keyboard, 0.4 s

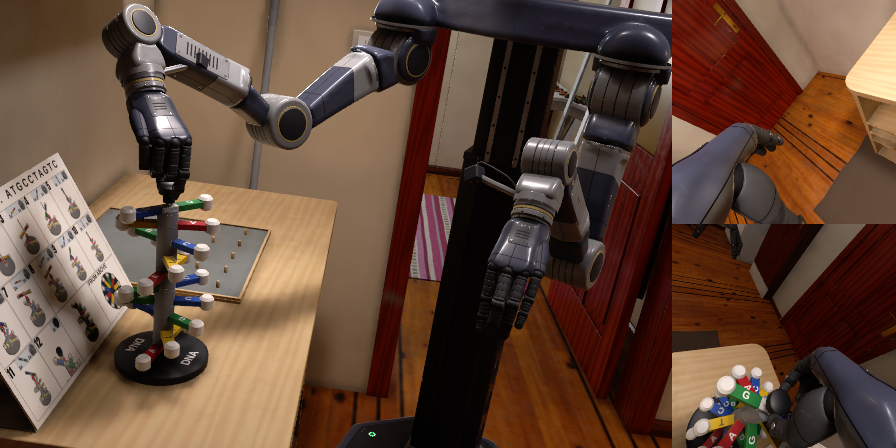R -207 365 1039, 0 100 0, 60 0 -80, 15, tips 15 25 124, 16 67 124, 7 43 71, -10 40 63, -21 40 57. L 291 466 952, 0 100 0, 41 0 91, 96, tips 15 12 123, 21 -106 124, 4 -106 125, -13 -107 122, -28 -104 102. Base. Camera 1417, 4 35 93, 99 -12 0

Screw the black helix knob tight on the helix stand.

R> e21 x14 thumb 1 3 -1 index 0 -3 0 middle 0 0 -4 ring 0 0 -4 little -1 2 -2
